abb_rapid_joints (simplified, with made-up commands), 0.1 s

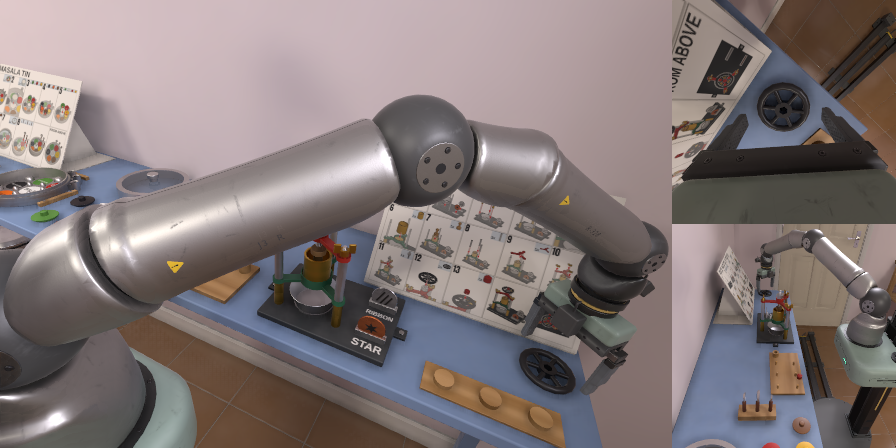R joints 50 62 -4 55 4 64 -9, 464 -546 45, 0 0 -100, -71 -71 0, 107. Torso joints 517. Base. Camera -44 -321 490, 80 31 -51, 41 -91 9
MoveAbsJ [50.3,61.6,-4.3,55.0,4.3,63.6,-9.4], v10, fine, tool0;
g_MoveTo 106.9;
Set_torso [516.9];
Set_base [0.0,0.0,0.0];

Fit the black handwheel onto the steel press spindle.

MoveAbsJ [49.7,62.1,-5.5,55.1,5.5,63.0,-4.0], v50, fine, tool0;
Set_base [0.0,0.2,0.0];
